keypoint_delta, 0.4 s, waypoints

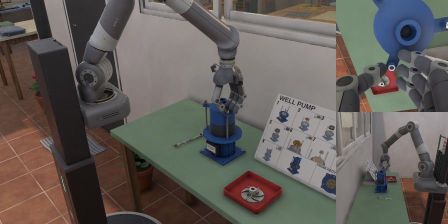R 192 622 1235, 0 100 0, 90 0 43, 18, tips 0 -22 176, 30 19 178, 0 20 178, -30 19 178. Camera 891, -4 45 89, 100 8 0

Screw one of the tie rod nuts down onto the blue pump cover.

R499499500526501484475501516t500500500i500500500m500500499r500500500
